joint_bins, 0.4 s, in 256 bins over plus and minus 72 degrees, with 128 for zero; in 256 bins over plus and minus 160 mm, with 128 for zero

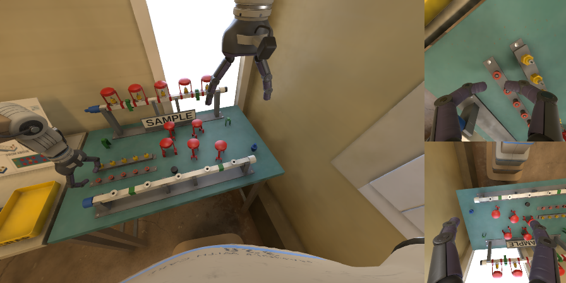R joints 144 -2 -121 71 -84 59 61, 392 -118 398, 0 0 -100, 0 100 0, 126, tips 0 -74 146, 0 74 147. L joints 98 43 -126 72 -61 14 -81, 439 436 53, 0 0 -100, 93 -37 0, 28, tips 0 23 130, 0 -22 130. Torso joints 540. Base. Camera 97 -9 587, 65 -10 -75, -15 -99 0

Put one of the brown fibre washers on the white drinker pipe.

127 129 129 129 128 127 129 255 128 128 128 128 128 128 123 128 133 124 126 126 125 58 128 128 128 128 128 128 130 128 128 128
